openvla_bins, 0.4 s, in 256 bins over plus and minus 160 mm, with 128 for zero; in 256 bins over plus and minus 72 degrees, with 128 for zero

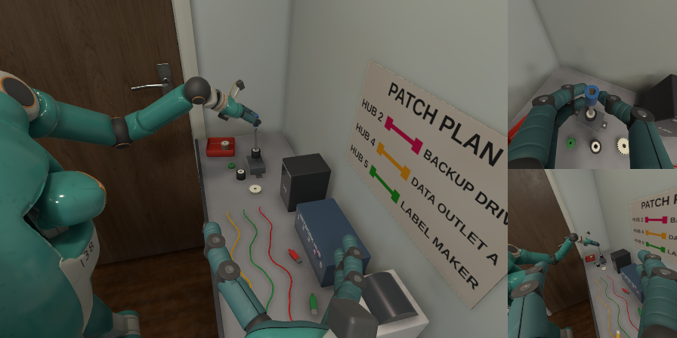R 30 80 295, -4 -56 83, 97 18 17, 126, tips 0 -75 146, 12 74 147, -12 74 147. L 2 -163 928, 65 20 73, 57 51 -65, 13, tips 0 15 145, 12 -15 147, -12 -15 147. Base. Camera 1411, 0 -79 -62

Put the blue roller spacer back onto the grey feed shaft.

128 128 128 128 128 128 255 128 128 128 128 128 128 128 128 128 129 135 133 128 125 130 0 128 128 128 128 128 128 128 128 128 128 128 128
